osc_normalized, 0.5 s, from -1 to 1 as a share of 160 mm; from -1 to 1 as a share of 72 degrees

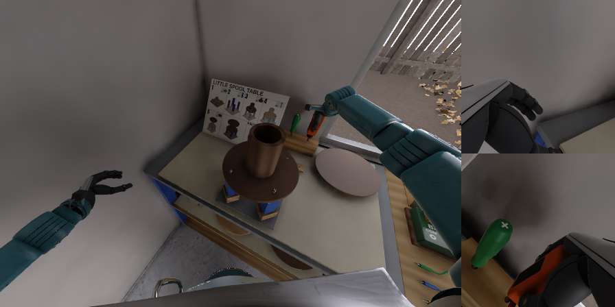R 665 -457 169, 0 0 -100, 88 -48 0, 36, tips 15 21 124, 21 72 125, 4 72 125. L 457 344 156, 58 -58 -57, -71 -71 0, 57, tips 15 -11 124, 21 -83 125, 4 -83 125. Base. Head -6 48. Camera 126 -8 626, 66 -7 -74, -10 -99 0

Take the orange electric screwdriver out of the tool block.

[-0.001, -0.002, 0.211, 0.000, 0.000, 0.000, 0.58, 0.006, 0.012, -0.007, -0.002, -0.015, -0.006, -0.001, -0.015, -0.005, 0.000, 0.000, 0.000, 0.000, 0.000, 0.000, -0.19, 0.000, 0.000, 0.000, 0.000, 0.000, 0.000, 0.000, 0.000, 0.000, 0.000, 0.000, 0.000, 0.000, 0.000]
